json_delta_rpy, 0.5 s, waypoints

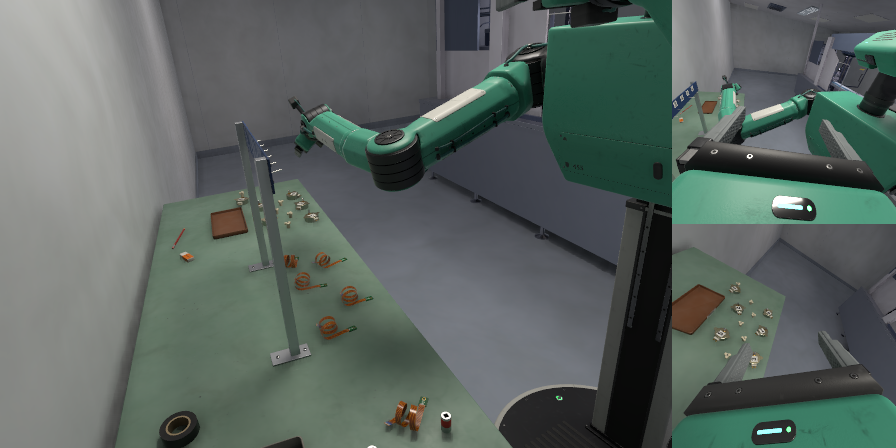R 409 -779 304, -21 -88 -43, -82 -8 57, 98. L 398 49 610, -43 -90 -10, -90 43 -1, 110. Camera 915 474 596, -38 -84 -39, -89 45 -11

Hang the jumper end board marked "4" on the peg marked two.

{"right": {"position": {"x": 41.2, "y": 7.3, "z": -69.2}, "rotation": {"roll": -11.6, "pitch": 16.7, "yaw": 5.9}, "grip": 0.86}, "left": {"position": {"x": -0.3, "y": 0.1, "z": 0.0}, "rotation": {"roll": 0.0, "pitch": -0.1, "yaw": 0.0}}}
